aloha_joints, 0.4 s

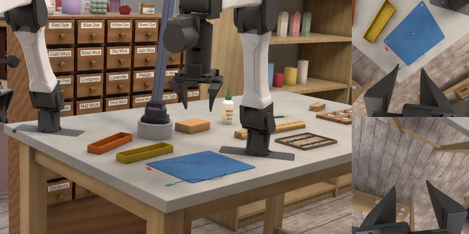R joints 0 28 72 83 90 2, 400 -296 115, -4 0 -100, 3 100 0, 75. L joints 24 11 84 89 88 25, 291 172 164, -8 0 -100, -2 100 0, 54. Camera 1592 392 432, -95 -20 -22, -22 98 5
[0.412, 0.194, 1.459, 1.560, 1.536, 0.431, 0.72, 0.005, 0.481, 1.256, 1.446, 1.566, 0.036, 1.00]

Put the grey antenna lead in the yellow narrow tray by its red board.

[0.490, 0.213, 1.606, 1.370, 1.538, 0.711, 0.30, 0.005, 0.481, 1.256, 1.446, 1.566, 0.036, 1.00]
